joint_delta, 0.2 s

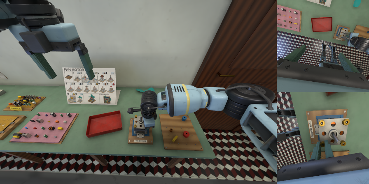R joints 101 18 -102 103 -98 78 165, 410 -34 108, 0 0 -100, 98 18 0, 14. L joints 130 44 -74 108 118 -114 72, 377 212 463, 0 0 -100, 0 -100 0, 110. Torso joints 480. Base. Head 2 42. Camera 145 3 608, 74 3 -67, 3 -100 0

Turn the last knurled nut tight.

R502500501501502502499495 L500500500501500500501500 B500500500
